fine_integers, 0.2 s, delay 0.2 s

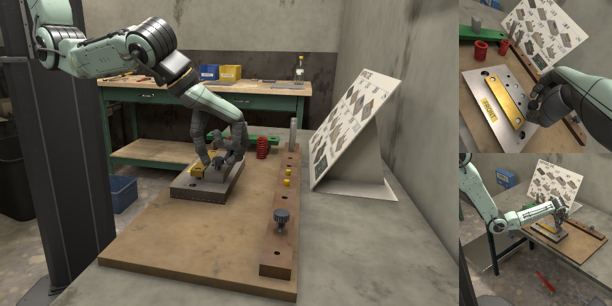R 495 340 98, 0 0 -100, 21 98 0, 31, tips 19 31 149, 31 81 150, 8 81 150, -13 48 79. Base. Camera 1065 107 321, -86 39 -33, 41 91 2
49525,33979,9778,3287,31195,16,3136,1926,3066,14870,3074,8115,14969,791,8109,14957,-1330,4822,7934,0,0,0

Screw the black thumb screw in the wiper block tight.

49563,33924,9733,-6695,30701,-76,3106,1943,3075,14872,3072,8121,14967,789,8114,14954,-1336,4891,7906,15,0,-1
